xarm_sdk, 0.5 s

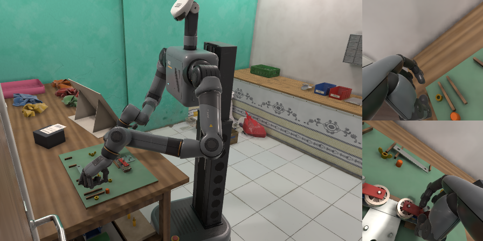R 440 -16 820, -1 3 -100, 100 4 -1, 5, tips 17 30 108, 25 58 110, 6 45 63, -14 43 57. L 551 288 859, 0 0 -100, -97 -24 0, 11, tips 17 -27 108, 26 -66 109, 6 -44 75, -13 -40 67. Base. Camera 569 1180 1511, -35 -85 -40, -93 37 3
right.set_servo_cartesian([440.2, -15.9, 820.2, -179.6, -1.5, 92.1])
right.set_gripper_position(47)
right.move_thumb(17.0, 29.7, 108.1)
right.move_index(24.9, 57.8, 109.5)
right.move_middle(5.6, 45.2, 63.0)
right.move_ring(-13.6, 43.0, 56.7)
left.set_servo_cartesian([551.4, 288.0, 858.6, -179.8, -0.2, -76.2])
left.set_gripper_position(101)
left.move_thumb(17.1, -27.0, 107.8)
left.move_index(25.6, -65.5, 109.3)
left.move_middle(5.6, -44.2, 75.2)
left.move_ring(-13.1, -40.4, 66.8)
base.move(0.0, 0.0, 0.0)

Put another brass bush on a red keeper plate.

right.set_servo_cartesian([434.9, -40.2, 844.5, -180.1, -1.5, 100.3])
right.set_gripper_position(120)
right.move_thumb(17.0, 24.6, 108.0)
right.move_index(26.0, 65.8, 109.3)
right.move_middle(5.6, 44.9, 69.6)
right.move_ring(-13.5, 40.2, 63.6)
left.set_servo_cartesian([554.0, 286.6, 814.5, -179.8, -0.2, -76.2])
left.move_thumb(17.0, -26.9, 107.8)
left.move_index(26.0, -65.5, 109.3)
left.move_middle(5.6, -44.3, 75.2)
left.move_ring(-13.1, -40.4, 66.9)
